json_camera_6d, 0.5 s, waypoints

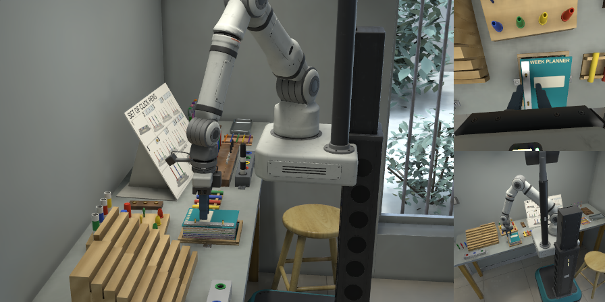R -60 163 1617, 0 95 32, 8 -32 94, 26. Base. Camera 1531, 0 -95 -32
{"arm": {"position": [-0.060, 0.163, 1.617], "rotation": [-0.997, -0.029, 0.077, 0.082, -0.320, 0.944], "gripper": 0.026}, "base": [0.000, 0.000, 0.000]}

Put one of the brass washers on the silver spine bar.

{"arm": {"position": [-0.089, 0.058, 1.760], "rotation": [-0.994, 0.033, -0.104, -0.109, -0.316, 0.943], "gripper": 0.021}, "base": [0.000, 0.000, 0.000]}
